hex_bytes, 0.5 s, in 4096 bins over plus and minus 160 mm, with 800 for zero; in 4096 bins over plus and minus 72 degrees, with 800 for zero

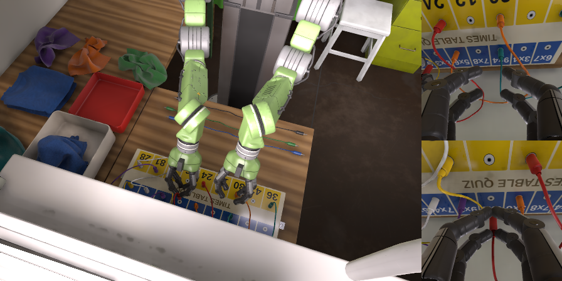R -75 827 286, -16 86 -49, 95 0 -30, 0, tips 18 -5 147, 18 7 147, -18 11 147, -18 -7 147. L 76 778 255, -19 88 -43, 92 1 -40, 25, tips 18 21 146, 18 -21 147, -18 -21 147, -18 21 147. Base. Camera 942, 2 88 48, 100 -2 0

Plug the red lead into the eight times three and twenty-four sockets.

82C804854800800800FEE8008008008008008008008008008008008008017FB7FD800800800CC4800800800800800800800800800800800800800800800
